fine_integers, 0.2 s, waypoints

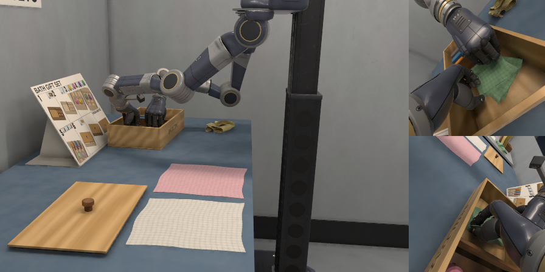R 441 -108 39, 0 0 -100, 8 100 0, 0, tips 15 37 124, 22 51 126, 6 52 126, -13 47 122, -28 49 109. L 545 -62 40, 2 -4 -100, 24 97 -3, 28, tips 15 -25 124, 21 -68 126, 4 -68 125, -13 -69 122, -27 -71 109. Base. Camera 101 1585 475, 9 -96 -26, -100 -9 2
44051,-10810,3904,-1220,-31388,16,0,1492,3689,12411,2248,5051,12576,628,5150,12583,-1274,4708,12202,-2776,4860,10929,54510,-6176,4016,3687,30900,-598,2798,1505,-2525,12428,2111,-6829,12557,377,-6818,12518,-1256,-6900,12179,-2708,-7091,10947,0,0,0

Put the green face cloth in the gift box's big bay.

44050,-10817,3902,-1223,-31389,19,0,1972,7120,10694,1847,3055,11560,485,4093,12034,-1270,4687,12192,-2782,4852,10928,54548,-6171,3679,3676,30898,-582,2756,1520,-2515,12430,2106,-6784,12554,379,-6825,12515,-1253,-6907,12176,-2714,-7107,10949,-21,12,0
